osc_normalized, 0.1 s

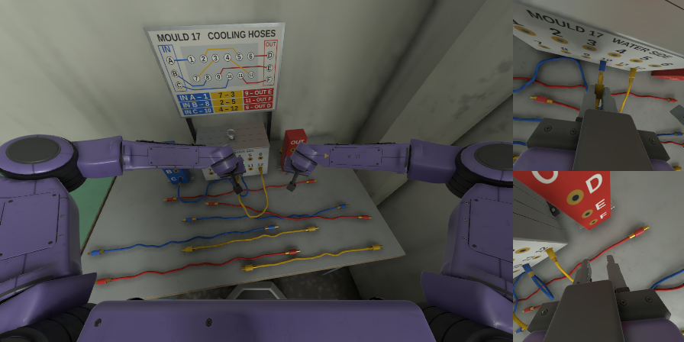R 558 -149 975, 41 0 -91, -20 -98 -9, 31. L 547 80 984, 43 -9 -90, 15 -97 17, 15. Base. Head 0 52. Camera 126 -1 1538, 62 0 -79, 0 -100 0

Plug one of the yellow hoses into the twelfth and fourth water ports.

[-0.054, -0.142, 0.026, -0.023, 0.017, -0.104, 0.34, 0.034, -0.007, -0.007, 0.000, 0.000, 0.000, 0.99, 0.000, 0.000, 0.000, 0.000, 0.000]
